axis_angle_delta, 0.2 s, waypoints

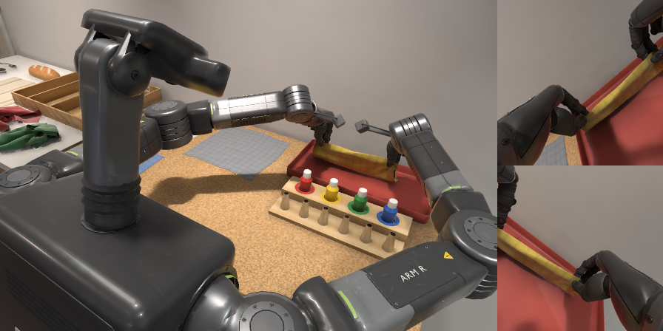R 767 -229 876, 24 3 -97, 97 10 24, 0, tips 20 42 123, 23 56 126, 5 46 125, -10 43 56, -22 42 51. L 754 -33 881, 24 -2 -97, -96 10 -24, 0, tips 15 -41 123, 25 -51 126, 6 -54 124, -10 -43 56, -22 -41 51. Base. Camera -100 -305 1380, 71 43 -56, 54 -84 3

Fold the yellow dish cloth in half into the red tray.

right position: -1.2 0.0 -1.0; rotation: -0.17 0.99 0.00 3.0; thumb: -0.3 0.9 -0.3; index: -0.1 -0.7 -0.2; middle: 0.0 -0.5 -0.3; ring: 0.0 0.0 0.0; little: 0.1 -0.1 0.0
left position: -1.2 0.0 -1.0; rotation: 0.07 1.00 0.00 3.6; thumb: 0.1 -1.0 -0.4; index: -0.4 1.0 -0.4; middle: 0.0 0.4 -0.2; ring: 0.0 0.0 0.0; little: 0.1 0.1 0.0
base: 0.0 0.0 0.0
